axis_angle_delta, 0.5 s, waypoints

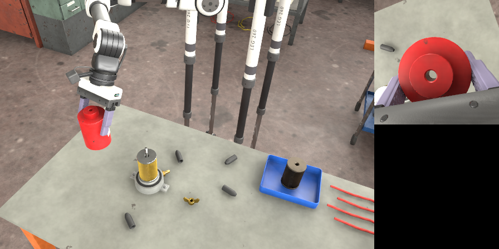R 847 30 211, 48 3 -88, 6 -100 0, 73. Camera 1217 595 808, -60 -41 -68, -58 81 2

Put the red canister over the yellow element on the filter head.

position: -4.0 10.7 3.0; rotation: -0.03 0.02 1.00 10.2; gripper: 6.3
